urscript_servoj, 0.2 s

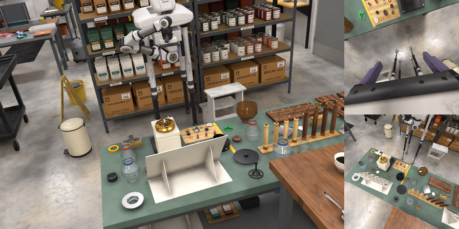R joints 78 113 -47 120 -46 110 -121, 521 -41 481, 0 0 -100, 0 -100 0, 110. Torso joints 675. Base. Camera 2454 -303 1117, -87 10 -48, 18 98 -12
servoj([1.3698, 1.9682, -0.8230, 2.1010, -0.8041, 1.9226, -2.1104])
rq_move(0)
set_torso([0.675])
set_base([0.000, 0.000, 0.0000])

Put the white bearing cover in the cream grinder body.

servoj([1.3454, 1.9599, -0.8609, 2.1230, -0.8316, 1.8901, -2.0945])
rq_move(93)
